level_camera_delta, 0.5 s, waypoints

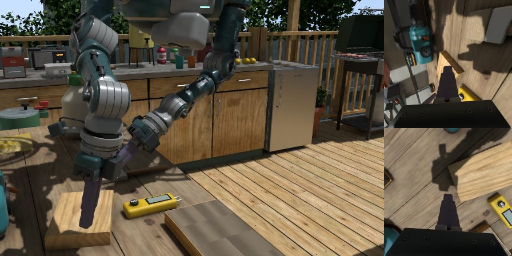R -187 356 594, -23 97 0, 29 7 95, 0. L -196 362 830, -66 57 -49, 44 82 37, 0. Camera 431, 0 29 96, 100 -1 0

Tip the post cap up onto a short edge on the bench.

R500545500500500500501 L500544500500500500501
